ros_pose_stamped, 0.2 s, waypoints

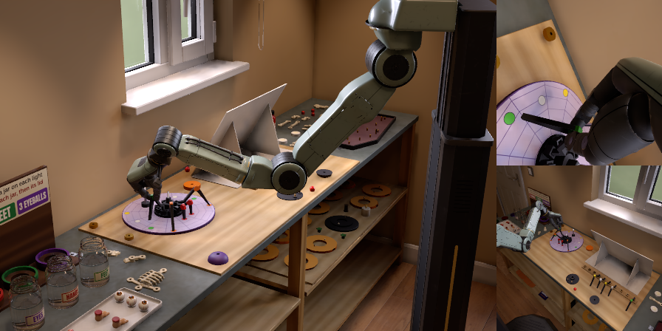R 744 -43 104, -19 -45 -87, 96 -28 -7, 0, tips 20 46 148, 22 68 150, 8 54 76, -14 52 67. Base. Camera 281 1857 979, 9 -92 -37, -100 -10 1
pose: {position: {x: 0.7444, y: -0.0427, z: 0.1037}, orientation: {x: 0.767, y: 0.589, z: -0.221, w: 0.126}}
gripper: {position: 0.0000}
thumb: {thumb_x: 0.0204, thumb_y: 0.0458, thumb_z: 0.1478}
index: {index_x: 0.0225, index_y: 0.0682, index_z: 0.1496}
middle: {middle_x: 0.0083, middle_y: 0.0543, middle_z: 0.0759}
ring: {ring_x: -0.0142, ring_y: 0.0516, ring_z: 0.0673}
base: {forward: 0.0000, left: 0.0000, turn_left: 0.000}

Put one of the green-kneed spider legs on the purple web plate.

pose: {position: {x: 0.7446, y: -0.0447, z: 0.1017}, orientation: {x: 0.767, y: 0.589, z: -0.221, w: 0.126}}
thumb: {thumb_x: 0.0216, thumb_y: 0.0541, thumb_z: 0.1450}
index: {index_x: 0.0235, index_y: 0.0603, index_z: 0.1471}
middle: {middle_x: 0.0083, middle_y: 0.0544, middle_z: 0.0760}
ring: {ring_x: -0.0142, ring_y: 0.0507, ring_z: 0.0673}
base: {forward: 0.0000, left: 0.0000, turn_left: -0.001}
